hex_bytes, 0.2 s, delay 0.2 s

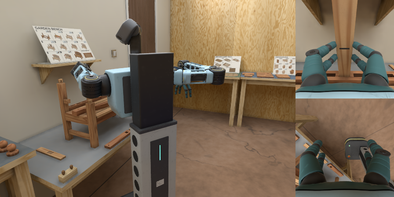R 257 357 1369, 0 100 0, 51 0 -86, 106, tips 19 -61 132, 19 62 132, -19 62 132, -19 -62 132. L -479 301 1451, -89 0 46, 46 0 89, 34, tips 18 24 131, 19 -26 131, -19 -26 131, -19 25 131. Base. Camera 648, -1 27 96, 100 3 0

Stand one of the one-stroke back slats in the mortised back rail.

8008008008008008005B680086280580079C80680079C80680085F8068008008008008008009F08008108018007F08018007F0801800810800800800800
